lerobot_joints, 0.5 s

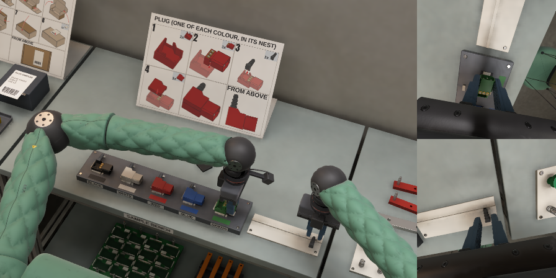R joints 116 62 -110 114 102 -88 50, 692 -350 52, 0 0 -100, -1 -100 0, 20. L joints 97 18 -87 102 97 -93 -7, 692 -116 55, 0 0 -100, -100 1 0, 26. Torso joints 463. Base. Camera -426 -402 1532, 65 21 -73, 36 -93 5
{"right_j1.pos": 115.9, "right_j2.pos": 62.1, "right_j3.pos": -109.7, "right_j4.pos": 114.2, "right_j5.pos": 101.7, "right_j6.pos": -88.0, "right_j7.pos": 50.1, "right_grip.pos": 18, "left_j1.pos": 97.3, "left_j2.pos": 18.5, "left_j3.pos": -86.8, "left_j4.pos": 101.8, "left_j5.pos": 97.4, "left_j6.pos": -93.5, "left_j7.pos": -6.7, "left_grip.pos": 24, "t1.pos": 462.7, "forward.pos": 0.0, "left.pos": 0.0, "turn_left.pos": 0.0}

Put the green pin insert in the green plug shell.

{"right_j1.pos": 115.9, "right_j2.pos": 62.2, "right_j3.pos": -109.7, "right_j4.pos": 114.2, "right_j5.pos": 101.7, "right_j6.pos": -88.0, "right_j7.pos": 50.1, "right_grip.pos": 18, "left_j1.pos": 96.6, "left_j2.pos": 18.6, "left_j3.pos": -87.3, "left_j4.pos": 102.1, "left_j5.pos": 96.6, "left_j6.pos": -92.9, "left_j7.pos": -6.6, "left_grip.pos": 13, "t1.pos": 462.7, "forward.pos": 0.0, "left.pos": 0.0, "turn_left.pos": 0.0}
